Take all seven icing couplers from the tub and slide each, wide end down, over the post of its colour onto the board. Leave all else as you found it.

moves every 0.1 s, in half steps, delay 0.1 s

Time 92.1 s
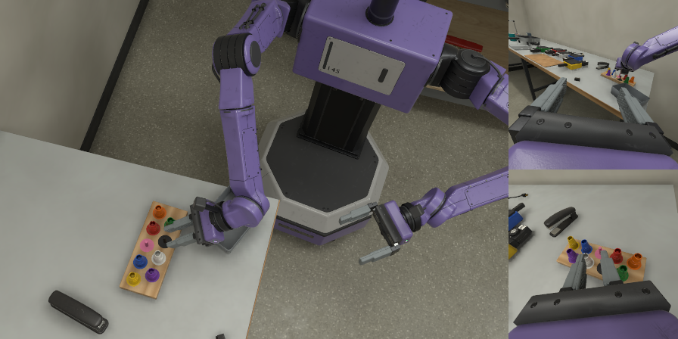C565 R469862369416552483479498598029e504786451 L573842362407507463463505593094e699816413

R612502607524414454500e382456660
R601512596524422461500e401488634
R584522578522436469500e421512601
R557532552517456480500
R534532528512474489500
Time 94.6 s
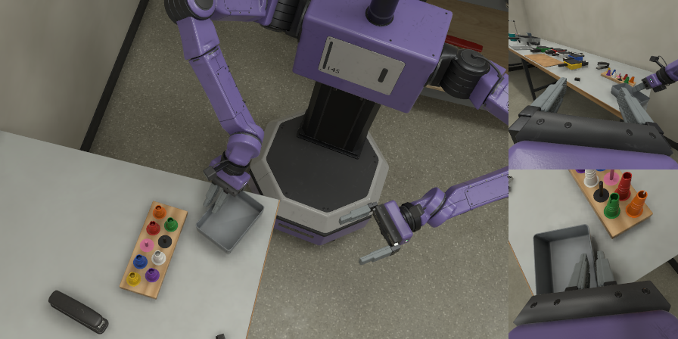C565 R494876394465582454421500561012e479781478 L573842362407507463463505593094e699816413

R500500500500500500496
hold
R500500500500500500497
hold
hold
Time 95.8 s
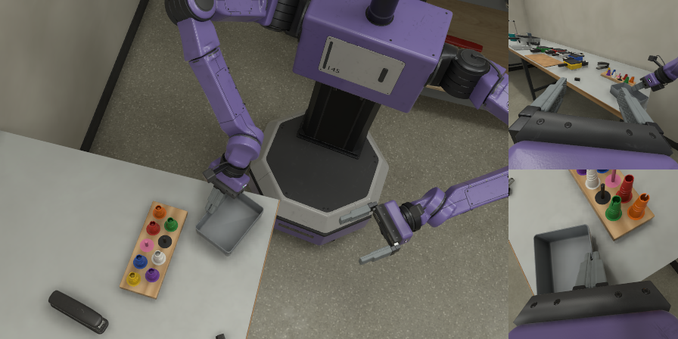C565 R493876392465582455421500561003e479782477 L573842362407507463463505593094e699816413

R479502431
R475500419
R474500413e516530451
R473500410
R473500410
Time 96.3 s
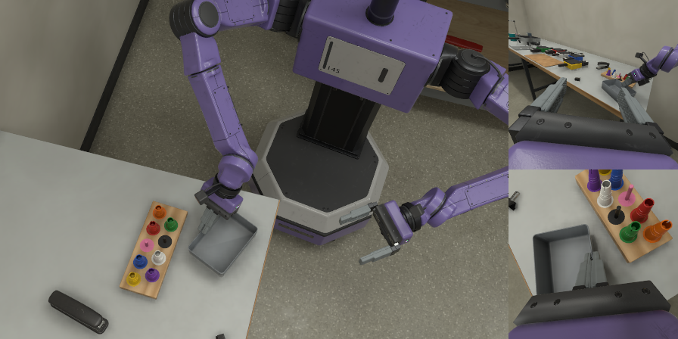C565 R489876380465582455421500561003e482785469 L573842362407507463463505593094e699816413

R473500410
R476500414
R479500424
R481500436
R484500454
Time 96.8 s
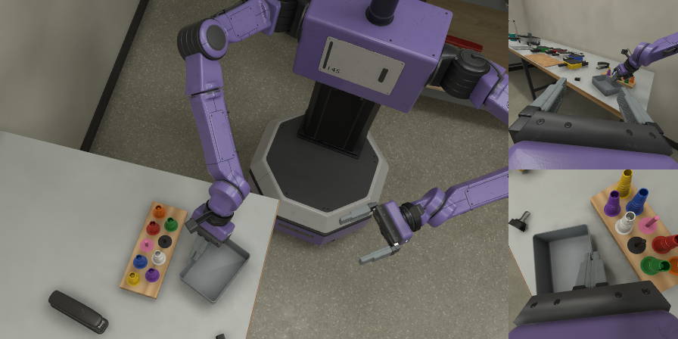C565 R485877362466583455421500561003e486792460 L573842362407507463463505593094e699816413

R488500469e505522484
R494500482
R496500491
R498500496499500502500
hold
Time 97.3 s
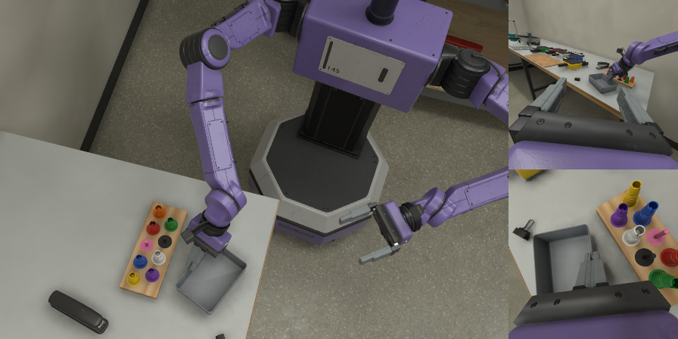C565 R483877356466582455420500561003e488796456 L573842362407507463463505593094e699816413

hold
R500500500499500502515
hold
R500500500
hold
hold
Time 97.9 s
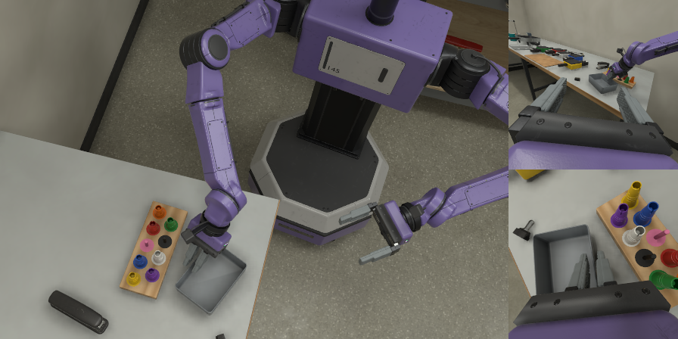C565 R483877356465582454420500561018e488796456 L573842362407507463463505593094e699816413

hold
R500488500
R500472500
R501444503
R505416508
R513384517496500502500e495444539
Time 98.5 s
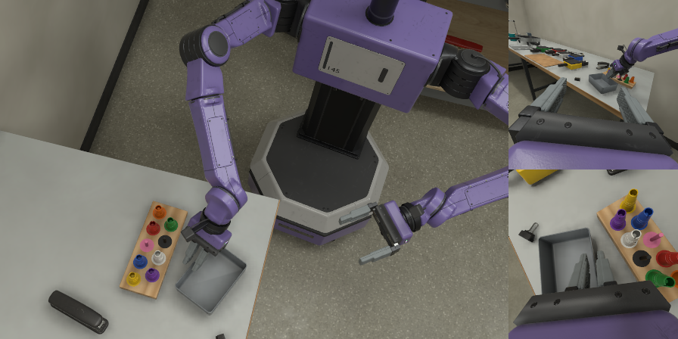C565 R483873356465582454420500560018e488795457 L573842362407507463463505593094e699816413

R521366527492500505500e496432552
R526366535490500508500e498430556
R527378536490500508540e502436553
R522408530493500507540e502452542
R515436521495500504540
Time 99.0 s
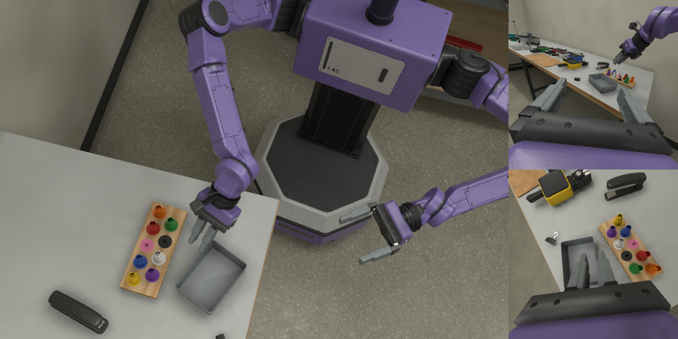C565 R486849361463578450420500560019e487782466 L573842362407507463463505593094e699816413

R509466512499502502540
R504484505500502500535
hold
hold
hold
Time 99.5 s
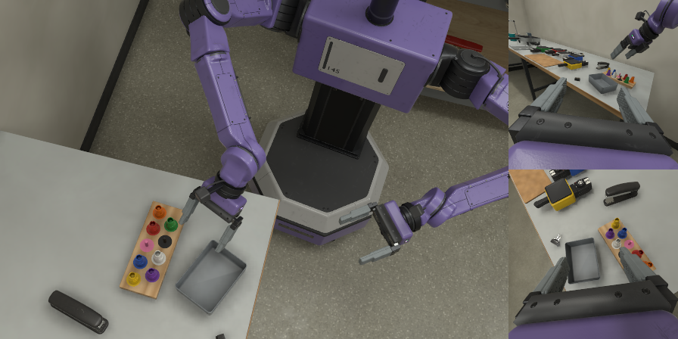C565 R488841363461577449421500561094e488778470 L573842362407507463463505593094e699816413

hold
hold
hold
hold
hold
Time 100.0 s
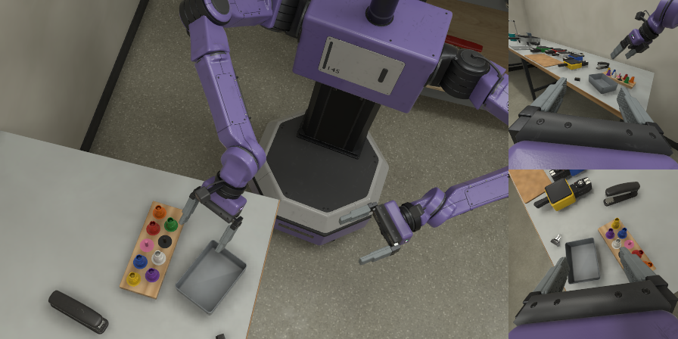C565 R488841363461577449421500561094e488778470 L573842362407507463463505593094e699816413

hold
hold
hold
hold
hold
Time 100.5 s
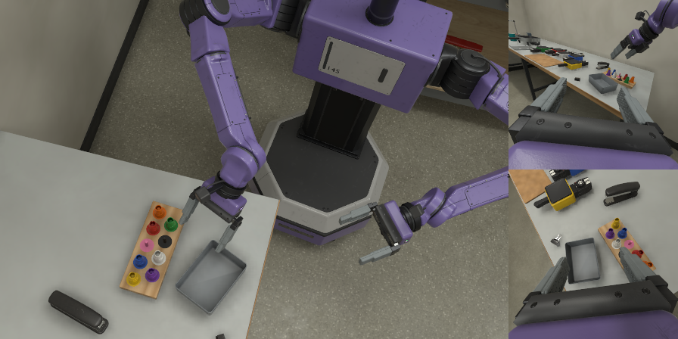C565 R488841363461577449421500561094e488778470 L573842362407507463463505593094e699816413

done
